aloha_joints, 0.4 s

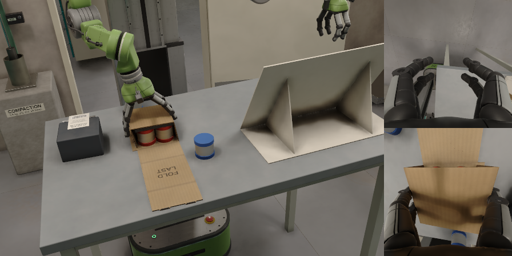R joints -13 -48 53 91 154 112 -109, 312 -95 53, 2 19 -98, -7 -98 -19, 126, tips 18 -73 147, 18 77 146, -18 76 146, -18 -74 147. L joints 85 5 51 49 131 132 -130, 118 676 140, 0 0 -100, 100 7 0, 57, tips 19 36 146, 18 -36 146, -18 -37 146, -18 37 146. Torso joints 845. Base. Camera 1331 -252 635, -82 23 -52, 31 95 -8
[1.489, 0.090, 0.886, 0.853, 2.294, 2.310, -2.267, 0.45, 0.019, 0.036, 0.146, 0.018, -0.036, 0.146, -0.018, -0.037, 0.146, -0.018, 0.037, 0.146, -0.227, -0.836, 0.921, 1.589, 2.687, 1.960, -1.902, 1.00, 0.018, -0.073, 0.147, 0.018, 0.077, 0.146, -0.018, 0.076, 0.146, -0.018, -0.074, 0.147, 0.845, 0.000, 0.000, 0.000]

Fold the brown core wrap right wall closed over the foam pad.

[1.490, 0.090, 0.888, 0.852, 2.293, 2.312, -2.269, 0.45, 0.019, 0.037, 0.146, 0.018, -0.037, 0.146, -0.018, -0.038, 0.146, -0.018, 0.038, 0.146, -0.210, -0.832, 0.905, 1.582, 2.718, 1.937, -1.910, 1.00, 0.018, -0.098, 0.132, 0.018, 0.093, 0.136, -0.018, 0.093, 0.136, -0.018, -0.096, 0.134, 0.844, 0.000, 0.000, 0.000]
